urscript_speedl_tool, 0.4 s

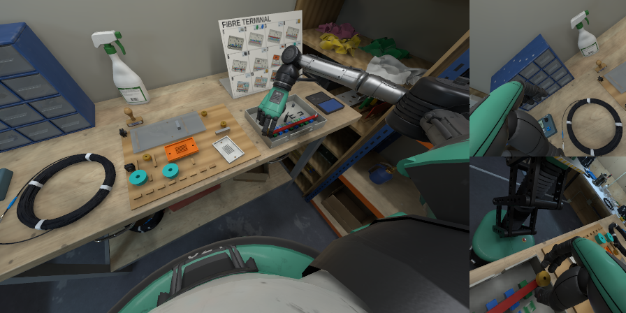R 137 407 409, -1 100 0, -50 -1 -87, 31, tips 15 24 125, 24 70 126, 6 70 125, -10 40 66, -22 39 60. L -463 64 133, 1 100 0, 45 0 -89, 96, tips 15 12 123, 21 -106 124, 4 -106 125, -13 -107 122, -28 -104 102. Base. Head -18 52. Camera 1365, 1 82 57, 100 -2 0

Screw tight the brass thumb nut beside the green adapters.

speedl(in_tool([0.002, -0.002, 0.002, 0.00, 0.00, 0.00]), a=5) # right
rq_move(200) # right
set_thumb([0.000, 0.015, 0.000]) # right
set_index([0.000, -0.015, 0.000]) # right
set_middle([0.000, -0.011, 0.000]) # right
set_ring([0.000, 0.000, 0.000]) # right
set_little([0.000, 0.000, 0.000]) # right
speedl(in_tool([0.000, 0.000, 0.000, 0.00, 0.00, 0.00]), a=5) # left
rq_move(0) # left
set_thumb([0.000, 0.000, 0.000]) # left
set_index([0.000, 0.000, 0.000]) # left
set_middle([0.000, 0.000, 0.000]) # left
set_ring([0.000, 0.000, 0.000]) # left
set_little([0.000, 0.000, 0.000]) # left
set_base([0.000, 0.000, 0.000])
set_head([0.00, 0.00])
